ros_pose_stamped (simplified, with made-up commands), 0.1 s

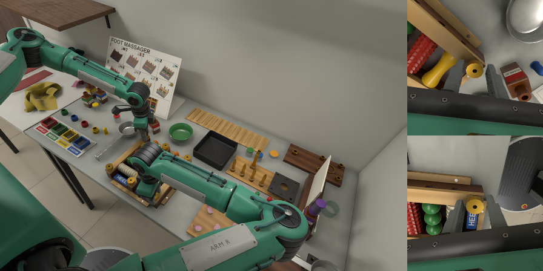R 390 -84 66, -1 0 -100, -94 -34 1, 36. L 573 146 67, 0 0 -100, 80 60 0, 36. Base. Camera 149 -403 780, 59 36 -73, 58 -81 6
right_pose: {position: {x: 0.3897, y: -0.0839, z: 0.0663}, orientation: {x: 0.820, y: -0.572, z: -0.003, w: 0.001}}
right_gripper: {position: 0.0358}
left_pose: {position: {x: 0.5732, y: 0.1455, z: 0.0667}, orientation: {x: 0.445, y: 0.895, z: -0.001, w: 0.000}}
left_gripper: {position: 0.0363}
base: {forward: 0.0000, left: 0.0000, turn_left: 0.000}

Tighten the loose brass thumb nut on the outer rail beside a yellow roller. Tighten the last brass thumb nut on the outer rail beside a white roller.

right_pose: {position: {x: 0.3896, y: -0.0834, z: 0.0687}, orientation: {x: 0.821, y: -0.571, z: -0.003, w: 0.001}}
left_pose: {position: {x: 0.5729, y: 0.1449, z: 0.0688}, orientation: {x: 0.447, y: 0.895, z: -0.001, w: 0.000}}
base: {forward: 0.0000, left: -0.0001, turn_left: 0.000}
